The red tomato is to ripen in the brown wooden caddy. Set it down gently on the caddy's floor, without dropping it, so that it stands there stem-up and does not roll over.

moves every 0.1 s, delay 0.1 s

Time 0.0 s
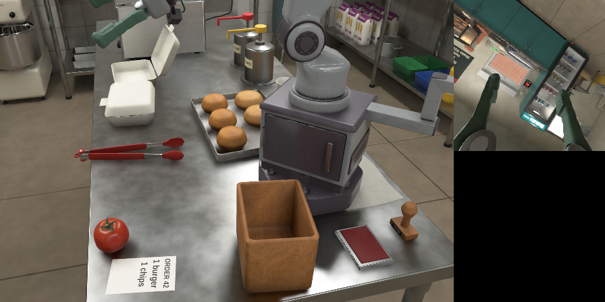C533 R441552435408538488527535410100

hold
R500502499501499499500
R499506497502498498500
R498512493505496496500
R498519488508494494500
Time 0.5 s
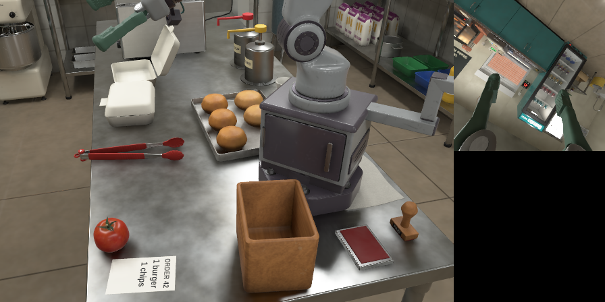C533 R441554434409540487529537412100

R499525485510492492500
R499528483511490491500
R498529482512489491500
R498530483512489491500
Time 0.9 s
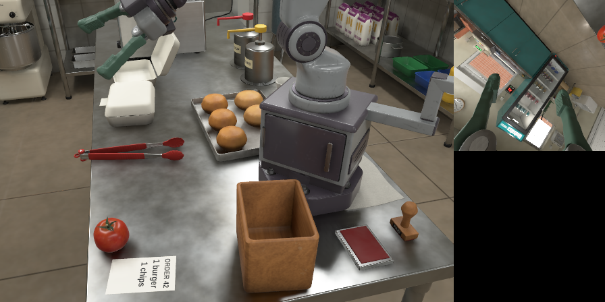C533 R440565427417553483545546423100

R499530483512489491500
R500530483512488491500
R499530483511487492500
R499530483511487492500
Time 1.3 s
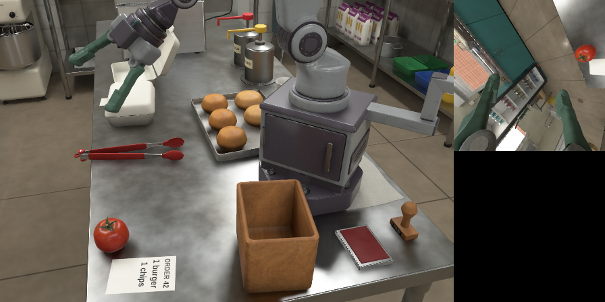C533 R440579420428567481563551442100

R500530483511488492500
R500530484510488492500
R501530485510487491500
R501529486510487490500
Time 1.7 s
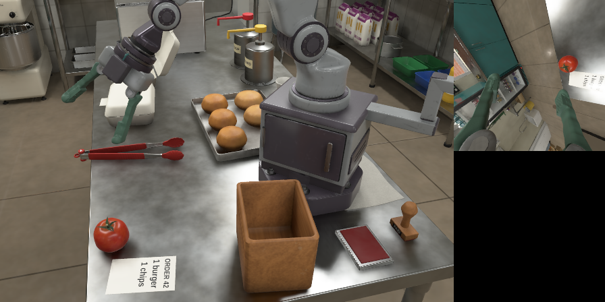C533 R439592413441578480579550464100

R501529487510488490500
R502529488509488490500
R503529488509488490500
R503529488509488490500
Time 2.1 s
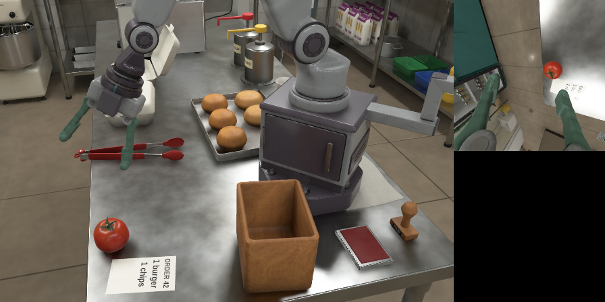C533 R440605407457589483590541487100

R504529489508488489500
R504528491507488488500
R504528491507487488500
R504528492507488489500
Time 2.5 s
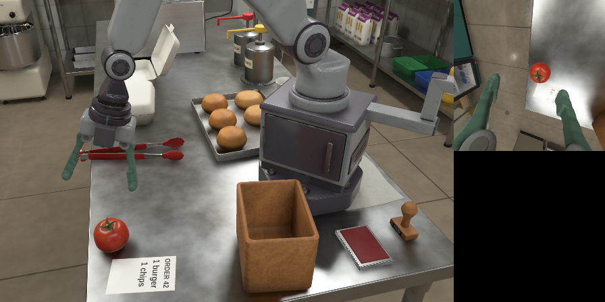C533 R441618403476596489596525509100

R504527494507489489500
R504525495506489490500
R503519496504491492500
R502512498502494495500
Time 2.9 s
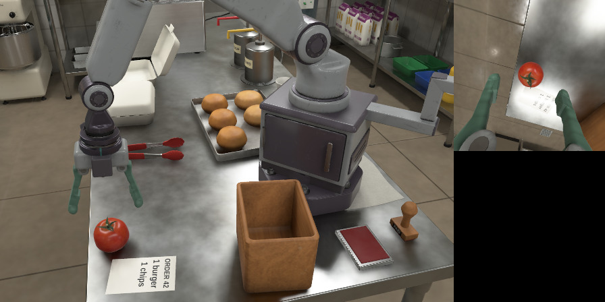C533 R443629400493600496596508528100

R501506499501497497500
hold
R500500500
R500500500
hold
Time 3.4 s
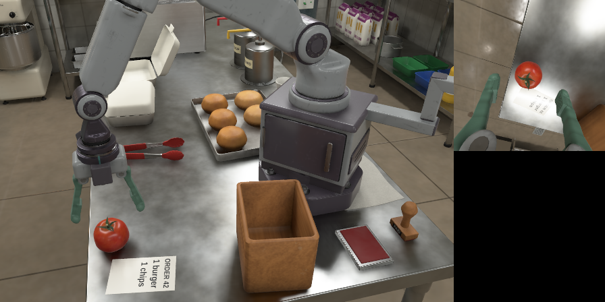C533 R444632400497600497595503532100

R499502500
R499506500501500500486
R499514500501500499500
R499523499501500498500
R498528500501500498500
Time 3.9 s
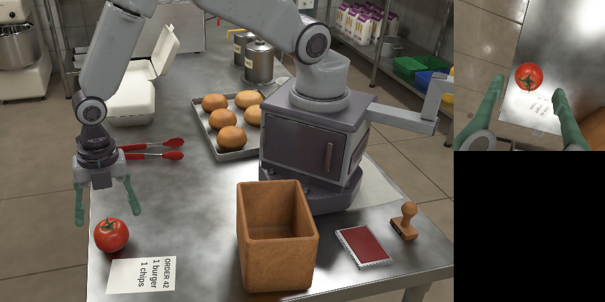C533 R443635400498600498595503532086

R499528500501500498500
R500523500501500498500
R500515500500500499469
R500507500
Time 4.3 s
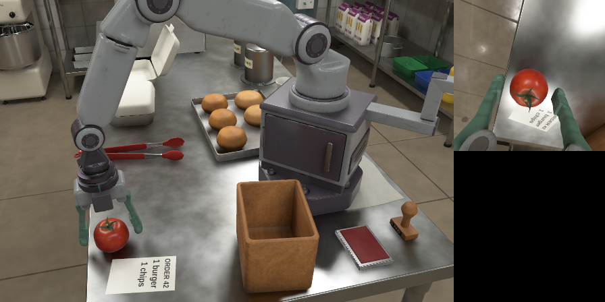C533 R443646400502600500595499532086

R500503500500500500500
hold
hold
hold
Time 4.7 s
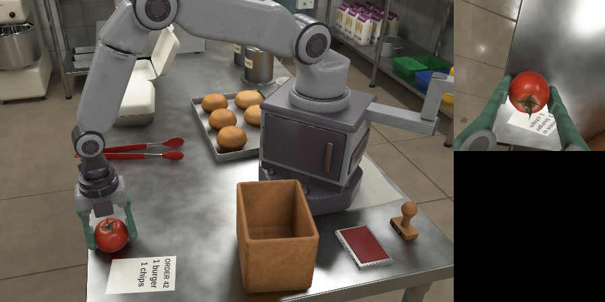C533 R443648400502600500595498532060

hold
R500499500
R500495500500498500500
R500489500500496500500
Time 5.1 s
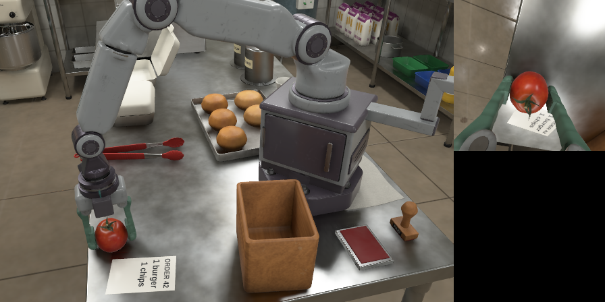C533 R443648400502600500595498532058

R501479500500493501500
R503469500500489501500
R507461499501486501500
R512457499501484500500
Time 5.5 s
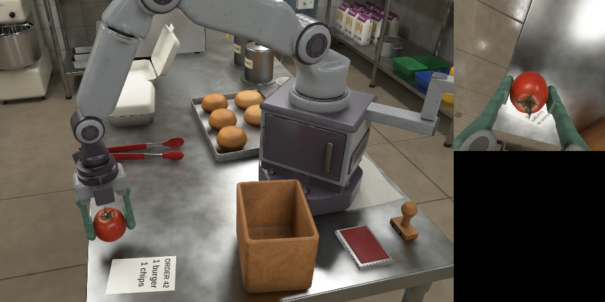C533 R443640400501600500591499542058

R520458498501483500500
R528462497501482500500
R535469496501482499500
R540476495501482499500
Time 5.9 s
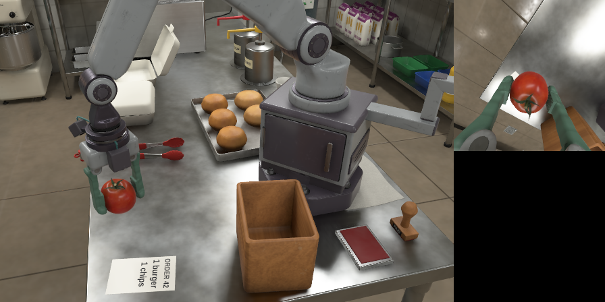C533 R452622399499600501577500564058

R543482495501483499500
R544486495501483498500
R545489495501483498500
R546492494501483498500
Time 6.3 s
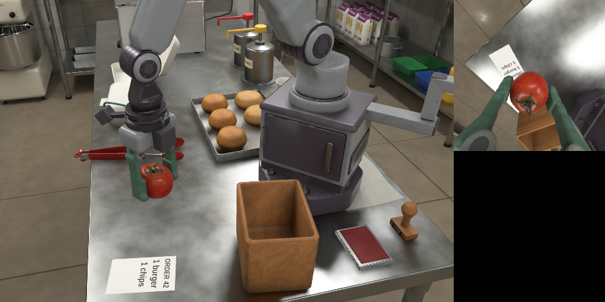C533 R471613397500600503557498582058

R547495494501482498500
R546497495501483498500
R546499495501483498500
R546500494501483497500
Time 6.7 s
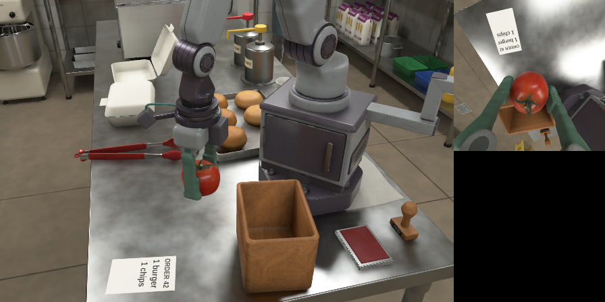C533 R491610395500600504534496594058

R546501494500482497500
R545502495500483498500
R540502495500485498500
R533502496500488498500
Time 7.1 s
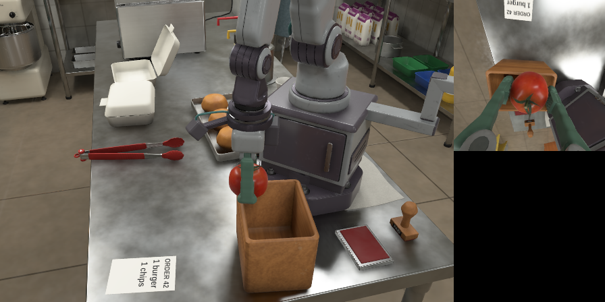C533 R511611393501600506507494600058

R523502497500492498500
R513502498500495498500
R506501499
hold
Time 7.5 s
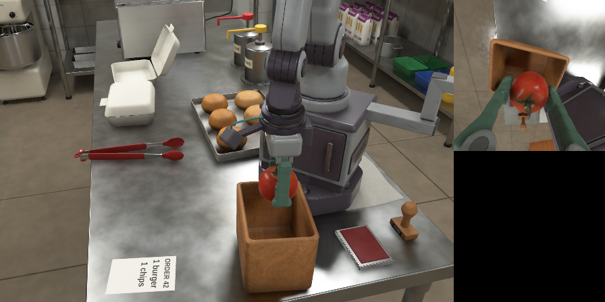C533 R521611392502600506493494600058

hold
hold
R501505499
R501512499
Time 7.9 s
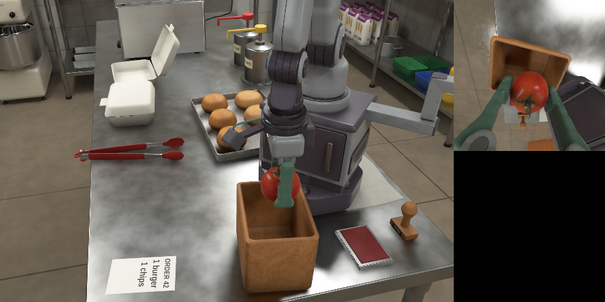C533 R522611392503600506493494600058

R501522499
R501531499
R501539499499499501500
R500543499497499501500
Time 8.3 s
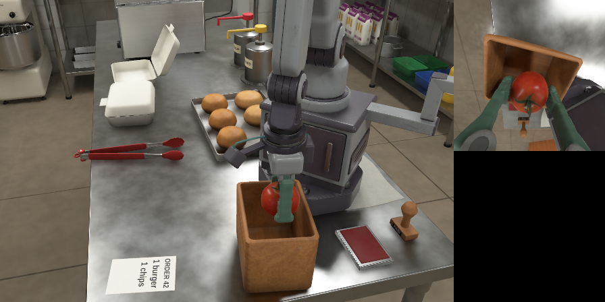C533 R522621391503600506493494600058

R500542500497499501500
R500537500498500501500
R500529500498500501500
R500522500
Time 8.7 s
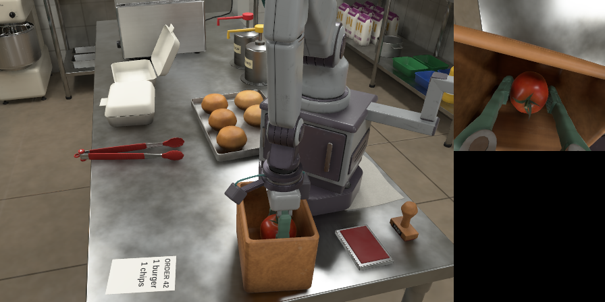C533 R522639391501600503492497600058

R500515500
R500509500
R500505500
R500504500
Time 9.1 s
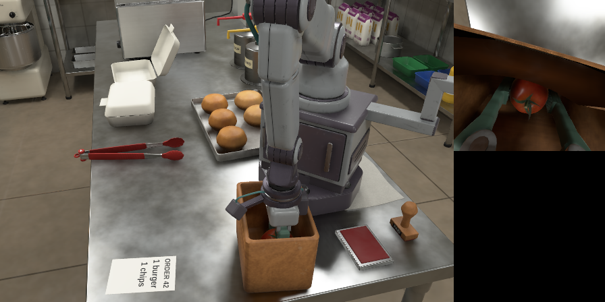C533 R522646391501600502492498600058

hold
hold
hold
R500501500500500500525
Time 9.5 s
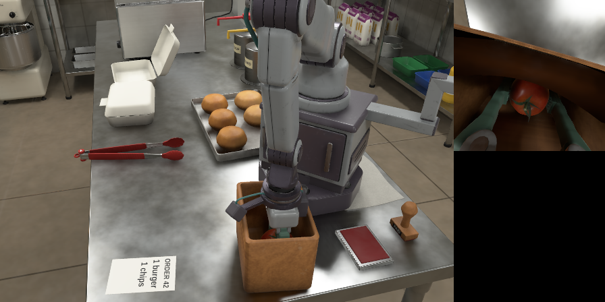C533 R522647391501600502492498600057

hold
R500499500
R500497500
R500493500
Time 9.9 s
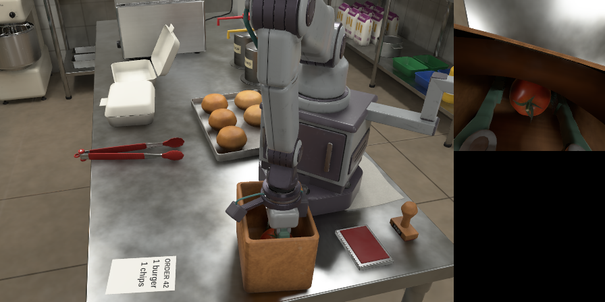C533 R522647391501600502492498600082

R500489500499500501500
R500481500
R500473500501500500500
R500464500503500499500
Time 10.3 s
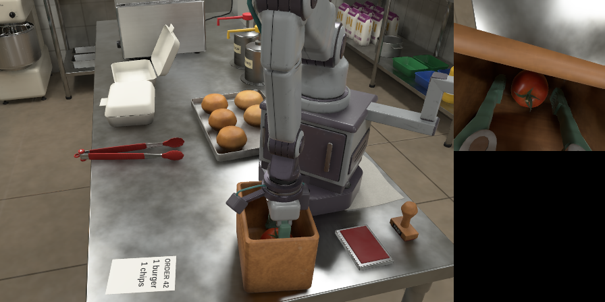C533 R522642391500600501492499600082

R501457500504500498500
R500454499
R498454496499500500500
R494458490494500503500
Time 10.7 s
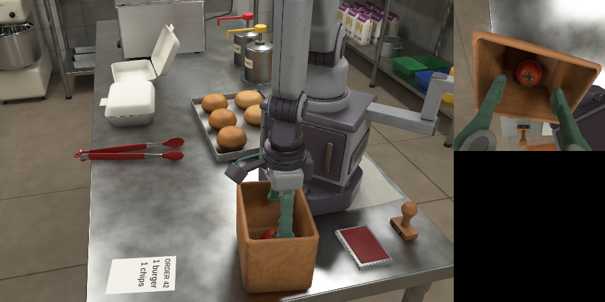C533 R522624391502600504492496600082

R492465483490500504500
R492475481489500505500
R493484482490500505518
R495491487493500503500
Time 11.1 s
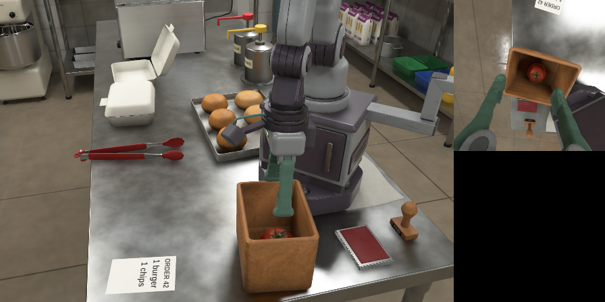C533 R519609385496600492492508599082

R496495492496500502500
R498498496498500501500
hold
hold
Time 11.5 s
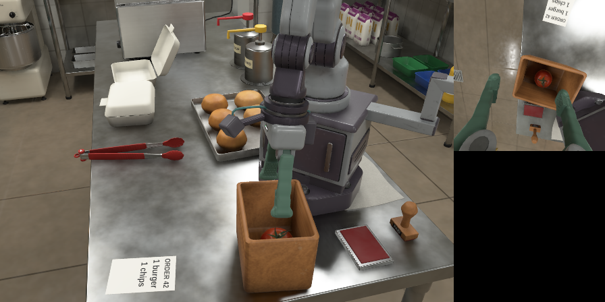C533 R518606381493599484491515599100

hold
hold
hold
hold
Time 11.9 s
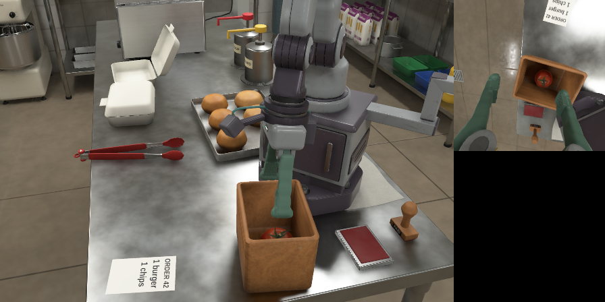C533 R518606381493599484491515598100

hold
hold
hold
